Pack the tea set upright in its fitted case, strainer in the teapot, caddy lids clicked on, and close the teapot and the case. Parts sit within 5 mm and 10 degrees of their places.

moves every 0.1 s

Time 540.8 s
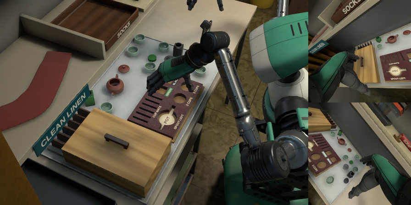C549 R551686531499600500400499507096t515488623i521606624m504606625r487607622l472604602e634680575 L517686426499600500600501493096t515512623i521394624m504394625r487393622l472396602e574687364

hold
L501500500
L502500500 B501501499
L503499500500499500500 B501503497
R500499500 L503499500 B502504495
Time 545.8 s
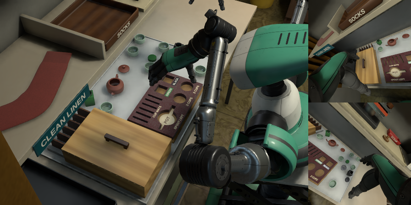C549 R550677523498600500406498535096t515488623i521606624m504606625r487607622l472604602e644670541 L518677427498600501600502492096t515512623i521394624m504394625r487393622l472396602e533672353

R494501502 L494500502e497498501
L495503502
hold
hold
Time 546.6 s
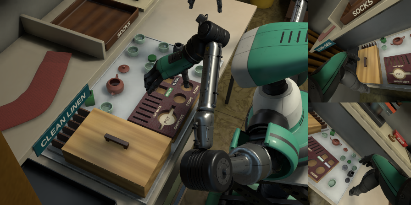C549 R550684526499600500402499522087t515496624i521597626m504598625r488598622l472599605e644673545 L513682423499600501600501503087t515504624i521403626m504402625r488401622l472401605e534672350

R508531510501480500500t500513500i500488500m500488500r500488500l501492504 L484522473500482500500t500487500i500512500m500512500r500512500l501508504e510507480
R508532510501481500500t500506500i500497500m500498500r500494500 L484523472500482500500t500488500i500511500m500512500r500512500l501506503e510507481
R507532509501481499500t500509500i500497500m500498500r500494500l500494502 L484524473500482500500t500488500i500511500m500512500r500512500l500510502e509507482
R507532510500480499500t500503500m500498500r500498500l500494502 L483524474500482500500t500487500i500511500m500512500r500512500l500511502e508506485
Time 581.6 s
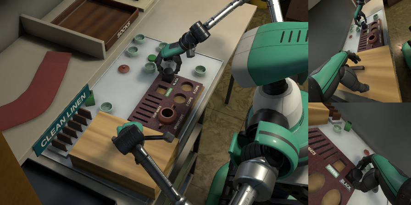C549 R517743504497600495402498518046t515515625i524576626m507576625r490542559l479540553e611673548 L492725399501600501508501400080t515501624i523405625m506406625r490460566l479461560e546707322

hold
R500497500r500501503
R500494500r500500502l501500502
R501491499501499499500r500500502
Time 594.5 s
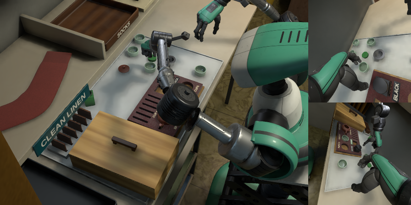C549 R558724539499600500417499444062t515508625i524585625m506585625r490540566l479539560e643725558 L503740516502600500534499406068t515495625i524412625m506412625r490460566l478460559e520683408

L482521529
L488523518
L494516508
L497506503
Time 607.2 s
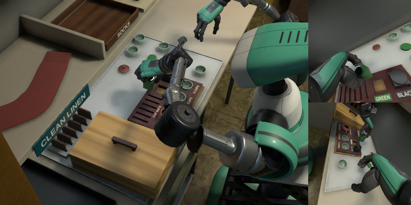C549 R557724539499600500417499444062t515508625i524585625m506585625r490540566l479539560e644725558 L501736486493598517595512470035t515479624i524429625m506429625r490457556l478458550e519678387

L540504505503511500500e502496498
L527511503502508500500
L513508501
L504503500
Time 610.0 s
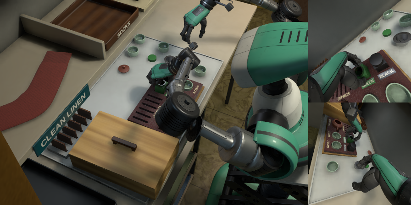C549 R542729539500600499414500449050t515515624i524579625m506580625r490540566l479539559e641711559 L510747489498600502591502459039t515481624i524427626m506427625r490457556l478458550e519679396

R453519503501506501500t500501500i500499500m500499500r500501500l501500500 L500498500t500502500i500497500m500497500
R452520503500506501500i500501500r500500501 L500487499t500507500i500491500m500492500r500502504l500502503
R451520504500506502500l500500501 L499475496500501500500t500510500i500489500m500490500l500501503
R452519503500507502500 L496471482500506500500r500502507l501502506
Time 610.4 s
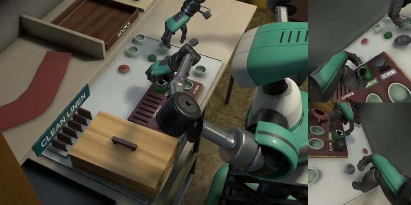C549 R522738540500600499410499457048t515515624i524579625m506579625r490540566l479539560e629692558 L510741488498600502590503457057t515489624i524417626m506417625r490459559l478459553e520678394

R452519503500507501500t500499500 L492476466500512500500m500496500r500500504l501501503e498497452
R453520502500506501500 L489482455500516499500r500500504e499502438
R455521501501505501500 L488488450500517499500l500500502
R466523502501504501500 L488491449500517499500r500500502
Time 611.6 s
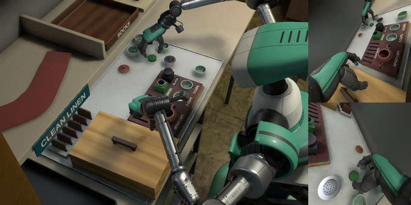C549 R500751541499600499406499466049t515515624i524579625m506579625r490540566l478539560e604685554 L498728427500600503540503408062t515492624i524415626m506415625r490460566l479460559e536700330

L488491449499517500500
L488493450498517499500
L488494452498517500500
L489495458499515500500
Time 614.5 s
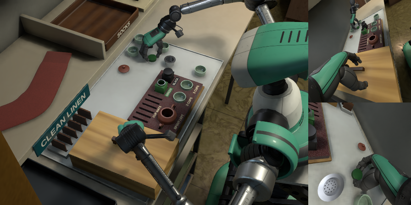C549 R500757541499600499406498466034t515522624i523571626m506571625r490540564l479539558e603687554 L492725400500600501509501400062t515492624i524415626m506415625r490460566l479460559e545708322

R502477492500501501500t500507499i500496499r500500497
R504472479500501502500t500508499l501500497
R507474466499500503500m500495499r500500497
R509476458499499504500l500500498
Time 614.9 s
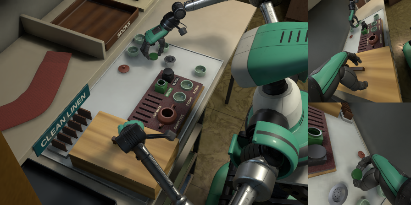C549 R502747531495600499406495467034t515522624i524571625m506570625r491540560l480539555e607682553 L492725400500600501509501400062t515492624i524415626m506415625r490460566l479460559e545708322

R509478456499500504500r499500497l500500498
R509479455498500504500t500509498i499496499l500501498
R509480455498500503500t500511498m500495498r500501498
R510482454498500503500i499495499m500494498l500501499
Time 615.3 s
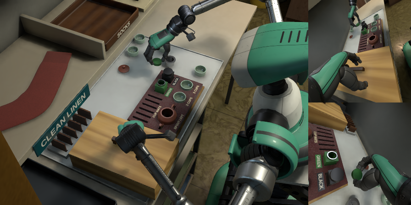C549 R506738513490599497406490467033t515522624i523571625m506570625r490540558l479540552e611675549 L492725400500600501509501400062t515492624i524415626m506415625r490460566l479460559e545708322

R510484453498500504500l500501499
R510490453498500504500r499501499e502483487
R509496455499500504500l500501499e498490491
R507505464499500504500e494494494
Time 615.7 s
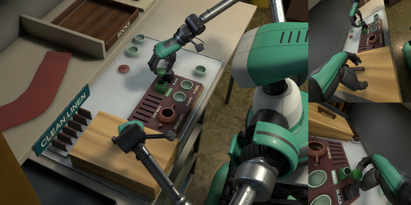C549 R511735494485599495407484467033t515522624i523570625m506570625r490541557l478541551e612667544 L492725400500600501509501400062t515492624i524415626m506415625r490460566l479460559e545708322

R504510474t501511498r500502499e492495495
R503509486e494498497
R501504495499500501500
hold
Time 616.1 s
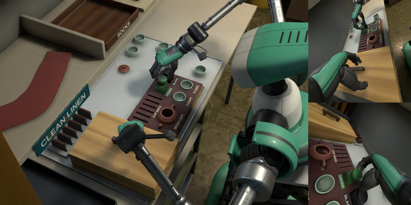C549 R512738489483598494407482467033t515522624i523570625m506570625r490543556l478542551e610666542 L492725400500600501509501400062t515492624i524415626m506415625r490460566l479460559e545708322

hold
hold
hold
R500503500500500499500
R501506499e497506505
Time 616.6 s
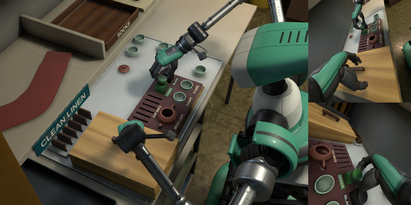C549 R512738489483598494407482467033t515522624i523570625m506570625r490543556l478542551e610666542 L492725400500600501509501400062t515492624i524415626m506415625r490460566l479460559e545708322

R501506499e497508507
R500505500499500500500e497508507
R498503500e497506505
R497502499500500499500e495506504
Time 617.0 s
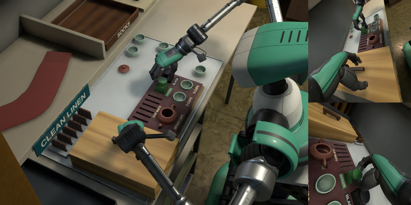C549 R511741488483598493407482467033t515522624i523570625m506570625r490543556l478542551e608669545 L492725400500600501509501400062t515492624i524415626m506415625r490460566l479460559e546708322

R497502499502500496500e492505502
R497502499502500493500
R498503499503500490500e485505500
R499503498503500490500e484508501
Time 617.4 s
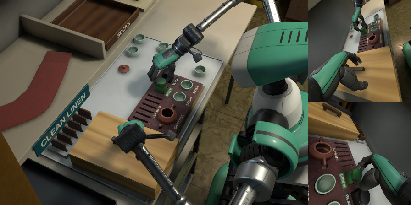C549 R510742488492600496406491467033t515522624i523570625m506570625r490543556l478542551e604671545 L492725400500600501509501400062t515492624i524415626m506415625r490460566l479460559e545708322

R499502499503499492500
Re493507502 L500500500
R500500500
hold
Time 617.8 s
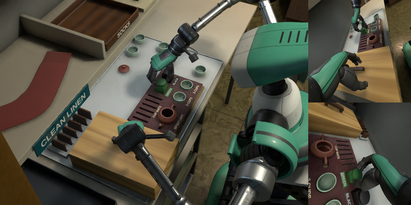C549 R510742488499600499406499466033t515522624i523570625m506570625r490543556l478542551e600674546 L492725400500600501509501400062t515492624i524415626m506415625r490460566l479460559e545708322

hold
R501500500500500499500
hold
hold
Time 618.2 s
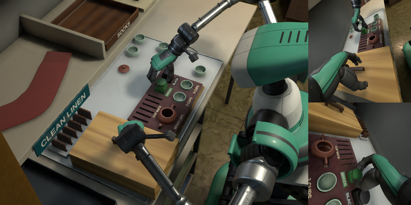C549 R510742488500600499406499466033t515522624i523570625m506570625r490543556l478542551e600674546 L492725400500600501509501400062t515492624i524415626m506415625r490460566l479460559e545708322

Rt500508499i500497500m500496499
Rt500503500i500499500m500499500
Rt500499500i500501500m500501500
Rt500499500m500501500
Rt500498500i500502500m500502500
Rt500498500i500502500m500502500
Rt500495500i500505500m500505500r500499501l500499501
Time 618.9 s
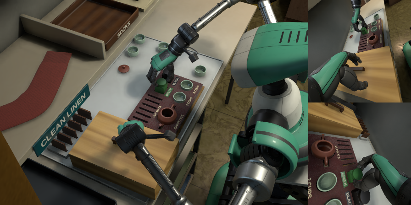C549 R511743488500600499406500466038t515520625i524573625m506573625r490543556l478542551e600674546 L492725400500600501509501400062t515492624i524415626m506415625r490460566l479460559e545708322

Rt500496500i500504500r500499502l501498503
Rt500498500r500498506l501498505
Rr500499504
R500499500r500497504
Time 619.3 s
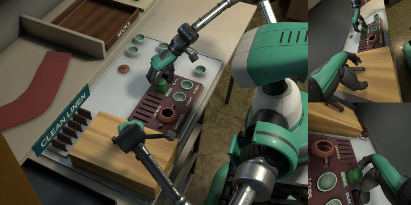C549 R511743488500600499406500466046t515516625i524577625m507577626r490541561l479539556e600674546 L492725400500600501509501400062t515492624i524415626m506415625r490460566l479460559e545708322

R500496500r500498503l500500502
R500492500r500499503
R499490500500501500500l500500502
R499492499l500500502
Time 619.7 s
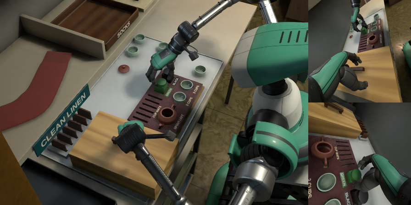C549 R510741488500600499406500466046t515516625i524577625m507577626r490539564l479539557e601673545 L492725400500600501509501400062t515492624i524415626m506415625r490460566l479460559e545708322

Rr500501501
R500498500r500501501
Rr500501501
hold
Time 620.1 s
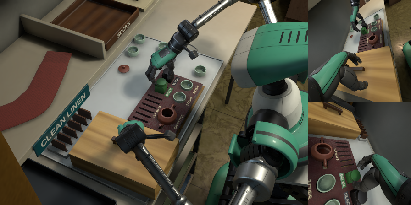C549 R510739488500600499406500466046t515516625i524577625m507577626r490540566l478539559e601673545 L492725400500600501509501400062t515492624i524415626m506415625r490460566l479460559e545708322

Rt500503500i500497500m500497500
Rt500509500i500492500m500491500
Rt500513500i500488500m500488500
Rt500512500i500488500m500487500
Rt500505500i500494500m500498500
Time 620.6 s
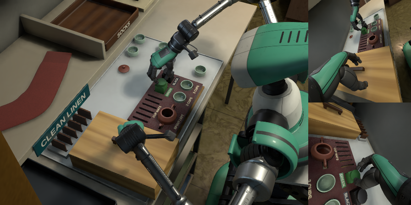C549 R510739488500600499406500466022t515528625i524565626m507565626r490540566l478539559e601673545 L492725400500600501509501400062t515492624i524415626m506415625r490460566l479460559e545708322

Rt501508498i499496499m500495498r500500499
Rt500501500i500497500m500497500r500500501
Rt500502500i500499500m500499500r500500501
Rt501511497i499494498m499496498r500500499l501500499
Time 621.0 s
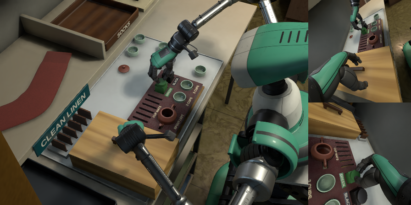C549 R510739488500600499406500466014t515532624i524561625m507561625r490540566l478539559e601673545 L492725400500600501509501400062t515492624i524415626m506415625r490460566l479460559e545708322

Rt500501500i500498500m500498500r499500500l501500500
Rt500503499i500498500m500498500
Rt500508497i500496499m500496499r500501498l500500498
R500500500t500499500i500501500m500499500r501500500l500500501
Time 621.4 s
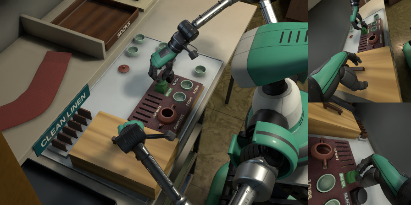C549 R510739488500600499406500466004t516539622i523557624m506558624r490540565l479539559e601673545 L492725400500600501509501400062t515492624i524415626m506415625r490460566l479460559e545708322

R500503500t500502500i500499500m500498500r500500499l500500499
R500506500t499493502i501503501m500502501r500500501l500500502
R501508500t499495502m500502501r500500501l500500501
R501508500
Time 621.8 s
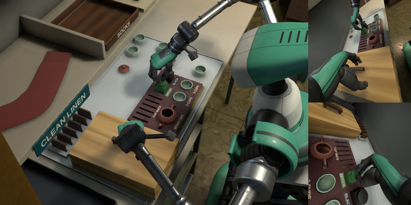C549 R510740488499600499406499466004t515538623i523557624m506558624r490540566l478539559e600673545 L492725400500600501509501400062t515492624i524415626m506415625r490460566l479460559e545708322

R501510500500500500500t500495502i500503501
R501513500t500494502m500502501
R501514501t500494502i500504502
R501514501t500492502m500502501
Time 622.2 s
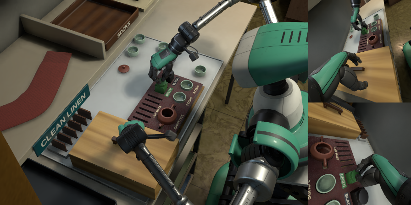C549 R510740488498600499406498466004t515539623i523557625m506558625r490540566l478539560e600673545 L493725400500600501509501400062t515492624i524415626m506415625r490460566l479460559e545708322

Rt500491502
Ri501505501m501503501
R501509501t500490502
R501504501t501490503i502506502
R501498501t501489503m500503502
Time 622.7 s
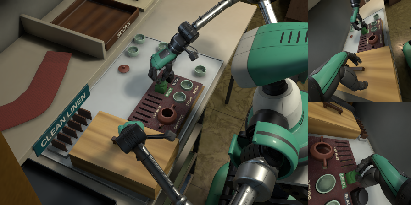C549 R510740488499600499406499466008t515536624i524558625m507560625r490540566l478539560e600673545 L492725400500600501509501400062t515492624i524415626m506415625r490460566l479460559e545708322

R502493501t500489503i501506502
R501493500t500492502i501504501m499500500
Rt500502499i500499499m500498499
Rt500507499i499497499
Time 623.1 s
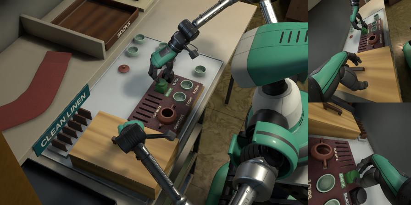C549 R510738488499600499406499466017t515529626i525562626m506560626r490540566l478539560e601673545 L492725400500600501509501400062t515492624i524415626m506415625r490460566l479460559e545708322

Rt500507498i499497499
R501500502t500501499i499501500m500503500
R502497514500499500500t500493500i500507500m500508500
R503494528500497500500t500487500i500513500m500513500
